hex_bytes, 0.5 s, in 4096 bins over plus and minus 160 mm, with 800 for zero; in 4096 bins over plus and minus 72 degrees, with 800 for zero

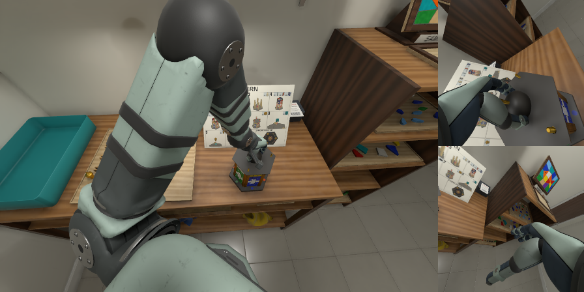R 402 262 81, 0 100 1, 55 -1 84, 81, tips 13 -10 103, 18 89 104, 3 90 105, -11 90 102. L 137 517 348, -1 100 0, -76 0 -65, 49, tips 12 -8 105, 20 -69 106, 5 -70 105, -8 -36 47. Base. Head 33 53. Camera 684, 0 80 60, 100 0 0

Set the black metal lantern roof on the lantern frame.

8008008008008008000008008008008008008008008008008008008008057FB8188008008003457FA97D82681071180A804703826800807819800800800800800
